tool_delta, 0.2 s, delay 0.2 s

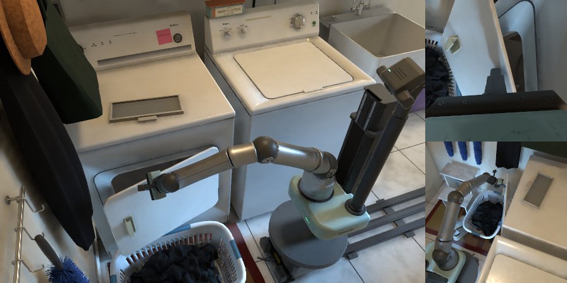R -289 1130 907, -59 68 44, -25 -67 70, 0. Base. Camera 1851, 0 69 72, 100 0 0

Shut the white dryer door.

R495531527501502500501
